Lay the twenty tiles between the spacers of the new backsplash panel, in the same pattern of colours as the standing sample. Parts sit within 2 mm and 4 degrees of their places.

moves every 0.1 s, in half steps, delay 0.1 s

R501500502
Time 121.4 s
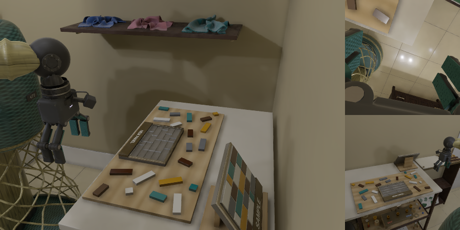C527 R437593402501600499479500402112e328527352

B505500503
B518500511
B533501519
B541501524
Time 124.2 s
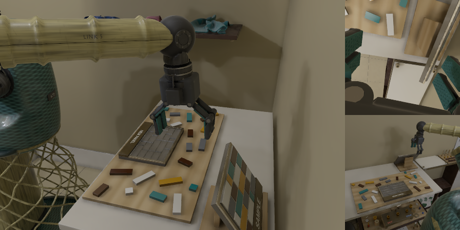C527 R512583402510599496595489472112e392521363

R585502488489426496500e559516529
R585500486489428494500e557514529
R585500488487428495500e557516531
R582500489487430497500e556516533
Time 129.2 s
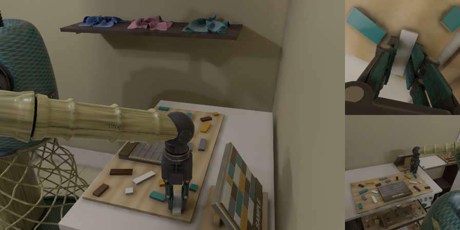C527 R505639405500600500600500495022e401543359

R500498502
hold
R500494502
R500476502
R499456504e489488498
R498454521500502500500e494488501
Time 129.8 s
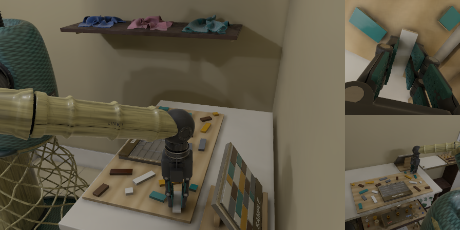C527 R505636405500600500600500495022e401542359

R499466543500504500500
R501482575500506500500
R501494602500508500500e542478534
R501498612500508500500e549480541
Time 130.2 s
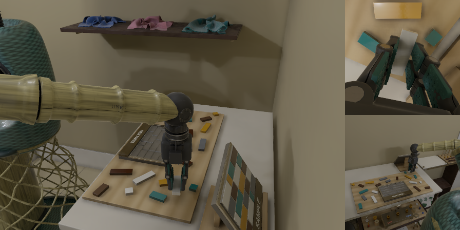C527 R505630417500600500600500491022e403538362

R499498615500508500500e552480546
R499498615500508500500e553480550
R499498615502508500500e554480554
R499500613502508500500e552482555
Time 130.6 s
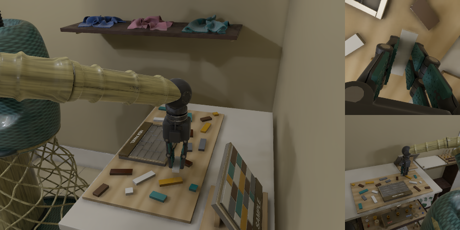C527 R506630442500600499599500485022e414533372

R499500613502508500500e553484560
R499500615500508500500e554484564
R499498615500508500500e553484569
R499498613502508500500e552484571
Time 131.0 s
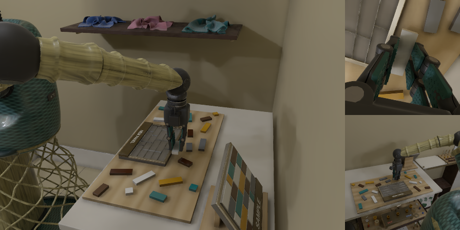C527 R506630466500600499598500478022e426529385

R498498611502508500500e548486572
R500498608500508500500e546488574
R500502600500508500500e543496571
R501510573502506500500
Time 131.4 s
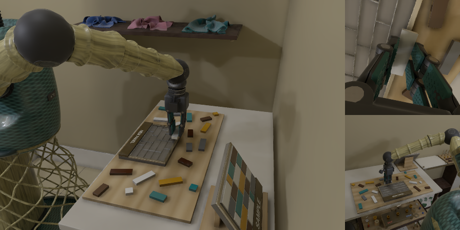C527 R506630490500600499596500473022e438525401

R499516545502504500500
R498512521
R499504506
R500500500
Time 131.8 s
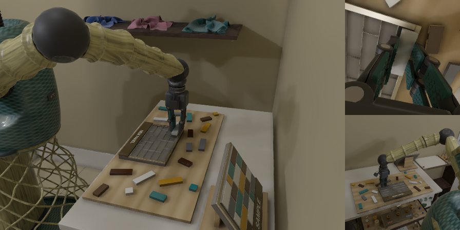C527 R506633499500600500595500470022e443526410

hold
hold
hold
R496500501
R492504500
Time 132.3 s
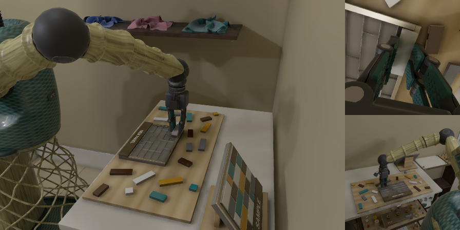C527 R506633499500600500595500470022e443526410

R494508499
R498510500
R500510500
R500510500
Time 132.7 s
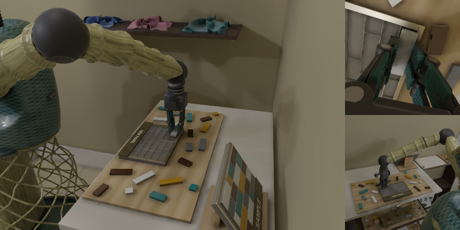C527 R505634499500600500595500470022e443526410

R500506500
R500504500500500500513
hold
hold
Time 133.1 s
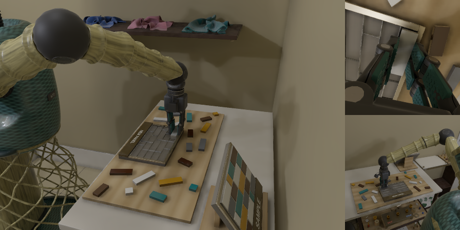C527 R505636499500600500595500470026e443526410

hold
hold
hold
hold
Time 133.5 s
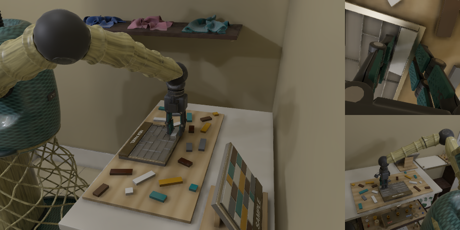C527 R505636499500600500595500470036e443527410

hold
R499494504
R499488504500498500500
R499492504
